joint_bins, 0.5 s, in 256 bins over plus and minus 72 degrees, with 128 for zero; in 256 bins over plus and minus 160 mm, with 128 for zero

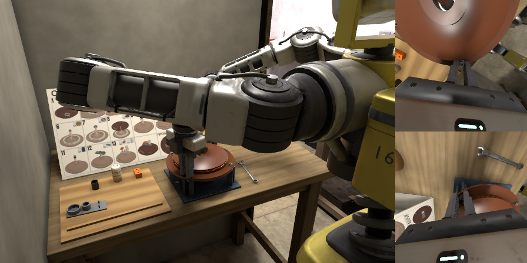R joints 98 -6 -125 58 -62 65 129, 507 36 90, 0 0 -100, -96 -28 0, 13. L joints 99 49 -118 117 -95 69 -6, 378 195 90, 0 0 -100, -96 -28 0, 13. Torso joints 430. Base. Camera -254 493 542, 80 -42 -42, -47 -88 -1

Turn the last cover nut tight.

123 129 137 125 119 134 42 16 125 129 131 129 127 130 215 17 127 128 128 128
